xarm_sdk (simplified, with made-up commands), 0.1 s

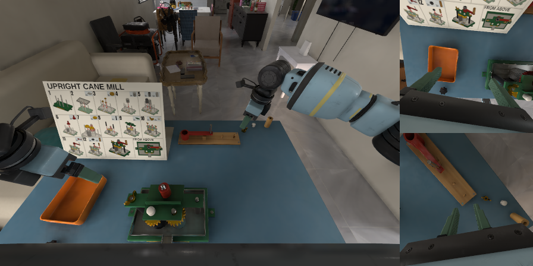R 598 -182 116, 8 16 -98, 88 -48 -1, 34. L 342 311 185, 16 -2 -99, -18 -98 -1, 110. Base. Head 0 48. Camera 182 0 514, 67 0 -74, 0 -100 0
right.set_servo_cartesian([598.4, -181.5, 115.7, -179.4, -10.3, 61.2])
right.set_gripper_position(264)
left.set_servo_cartesian([341.7, 311.0, 185.0, -179.6, -9.5, -10.2])
left.set_gripper_position(850)
base.move(0.0, 0.0, 0.0)
head.move(0.0, 48.0)

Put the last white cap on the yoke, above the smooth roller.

right.set_servo_cartesian([630.8, -209.6, 96.7, -179.4, -12.1, 50.7])
left.set_servo_cartesian([341.8, 310.8, 185.1, -179.6, -9.5, -10.3])
